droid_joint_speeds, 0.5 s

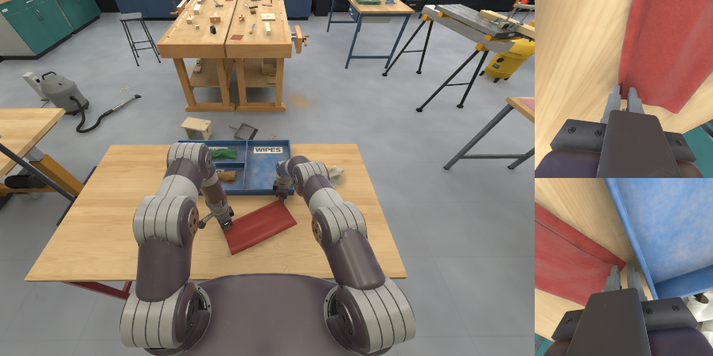R joints -13 83 6 51 0 39 -64, 568 -72 822, 1 0 -100, 97 -23 1, 16. L joints -1 58 24 92 -1 6 -58, 422 184 824, 0 0 -100, -86 -51 0, 16. Torso joints 821. Base. Head 0 52. Camera 20 1 1689, 61 0 -79, 0 -100 0

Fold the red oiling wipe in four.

[0.01, -0.03, -0.01, 0.01, 0.00, 0.04, -0.01, 0.83, 0.02, -0.05, -0.01, 0.02, 0.00, 0.04, -0.02, 0.83, 0.000, 0.000, 0.000, 0.000, 0.00, 0.00]
